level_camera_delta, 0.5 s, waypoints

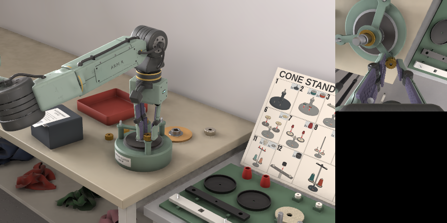R -36 655 1303, 0 100 0, 92 0 -40, 23. Base. Camera 1571, 1 42 91, 100 -2 0

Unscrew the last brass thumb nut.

R499500499500365500490 B500500500
